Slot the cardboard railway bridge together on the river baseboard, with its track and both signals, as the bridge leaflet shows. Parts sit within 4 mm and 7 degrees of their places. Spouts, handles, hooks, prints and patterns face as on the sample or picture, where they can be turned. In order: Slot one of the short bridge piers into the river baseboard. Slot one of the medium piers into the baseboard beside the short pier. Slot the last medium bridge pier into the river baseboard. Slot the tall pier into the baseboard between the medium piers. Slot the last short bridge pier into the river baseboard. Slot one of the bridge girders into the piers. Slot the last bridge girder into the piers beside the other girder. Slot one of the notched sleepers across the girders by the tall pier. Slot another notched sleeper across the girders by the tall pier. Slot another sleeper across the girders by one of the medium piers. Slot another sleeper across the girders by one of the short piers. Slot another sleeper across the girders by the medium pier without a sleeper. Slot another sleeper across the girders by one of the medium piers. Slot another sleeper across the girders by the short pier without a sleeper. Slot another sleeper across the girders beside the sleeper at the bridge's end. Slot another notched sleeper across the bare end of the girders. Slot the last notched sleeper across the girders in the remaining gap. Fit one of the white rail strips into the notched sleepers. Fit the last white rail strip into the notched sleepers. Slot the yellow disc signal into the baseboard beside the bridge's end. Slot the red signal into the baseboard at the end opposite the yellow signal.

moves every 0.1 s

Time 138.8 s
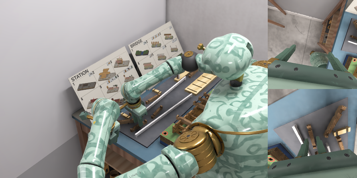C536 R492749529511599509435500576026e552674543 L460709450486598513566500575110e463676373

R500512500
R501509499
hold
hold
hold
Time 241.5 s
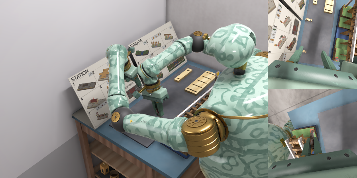C536 R516718508519597483430525567011e562659562 L490701544529591530573500431062e480684463

R503499498504500505500
R503499498504500505500
R503499498504500505500
R503499498504500504500
R503500497504500504500
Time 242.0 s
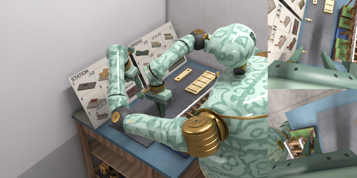C536 R518718507511599490428515568011e563657563 L490701544529591530573500431062e480684463

R504500497504500504500
R504500497504500504500
R504499498503500504500
R504500497503500504500
R504500497503500504500
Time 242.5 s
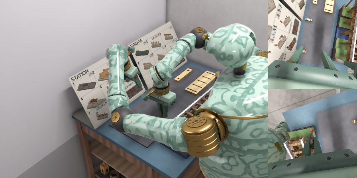C536 R520718505504600496428506569011e563655563 L490701545529591530573499431062e480684463

R504500497504500504500
R504500497503500503500
R504500497503500503500
R503501497
R502503498501500501500
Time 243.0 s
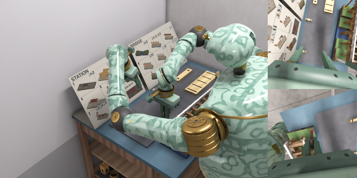C536 R521718504498600502428498569011e562653562 L490701545529591530573499431062e480684463

R501505499
R500506500
R500506500500500499500
R500505500
R500505500
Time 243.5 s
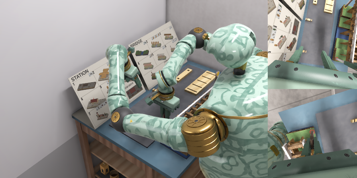C536 R521721504499600502428498569011e562655561 L490701545529591530573500431062e480684463

R500506501
R500506501499500499500
R500508501
R500509501
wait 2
R500505500
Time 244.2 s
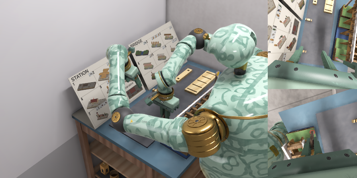C536 R521722504500600501428499569011e562656562 L490701544529591530573500431062e480684463

R500501500500500500510
R500500500500500500508
hold
hold
hold
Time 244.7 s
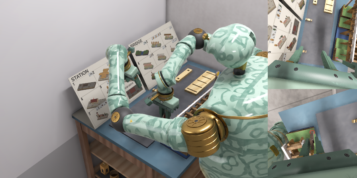C536 R521722504500600501428499569019e562656561 L490701545529591530573500431062e480684463

hold
R500493500
R500485499
R501473499
R501463500
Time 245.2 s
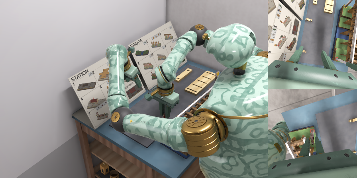C536 R521714504500600501428499569019e562651561 L490701545529591530573499431062e480684463

R500454500e507470499
R500450500e507468496
R501452499e507470495
R501458499500500500540
R500469500500500500540
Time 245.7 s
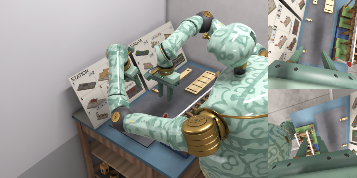C536 R521690503499600501428499569049e566635559 L490701544529591530573500431062e480683463

R500481500500500500526
R500490500
hold
hold
hold
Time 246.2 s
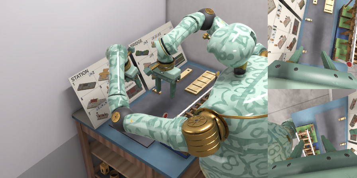C536 R521686504499600501428499569060e568632559 L490701545529591530573500431062e480684463

hold
hold
hold
hold
hold
